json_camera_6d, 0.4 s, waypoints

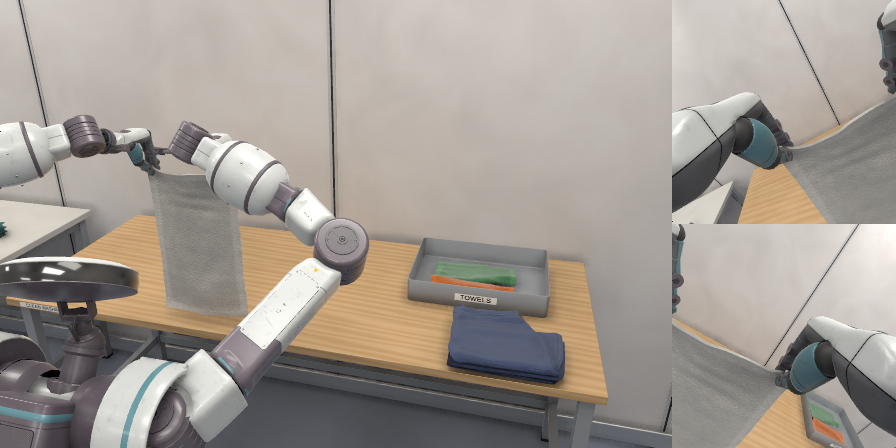R -305 -140 1606, 12 63 77, 24 -77 59, 0, tips 22 46 154, 29 64 155, 6 63 154. L -524 -163 1663, 21 63 74, -25 77 -59, 0, tips 22 -47 154, 31 -64 155, 6 -61 154. Base. Camera 1799, -2 -92 -40
{"right": {"position": [-0.305, -0.140, 1.606], "rotation": [-0.963, -0.116, 0.244, 0.243, -0.769, 0.592], "gripper": 0.000, "thumb": [0.022, 0.046, 0.154], "index": [0.029, 0.064, 0.155], "middle": [0.006, 0.063, 0.154]}, "left": {"position": [-0.524, -0.163, 1.663], "rotation": [0.946, 0.059, -0.319, -0.246, 0.771, -0.587], "gripper": 0.000, "thumb": [0.022, -0.047, 0.154], "index": [0.031, -0.064, 0.155], "middle": [0.006, -0.061, 0.154]}, "base": [0.000, 0.000, 0.000]}

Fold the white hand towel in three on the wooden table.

{"right": {"position": [-0.305, -0.140, 1.606], "rotation": [-0.963, -0.116, 0.244, 0.243, -0.768, 0.592], "gripper": 0.001, "thumb": [0.024, 0.068, 0.146], "index": [0.029, 0.049, 0.150], "middle": [0.007, 0.057, 0.152]}, "left": {"position": [-0.524, -0.163, 1.663], "rotation": [0.946, 0.059, -0.319, -0.246, 0.771, -0.587], "gripper": 0.000, "thumb": [0.024, -0.068, 0.147], "index": [0.029, -0.048, 0.150], "middle": [0.007, -0.056, 0.152]}, "base": [0.000, 0.000, 0.000]}
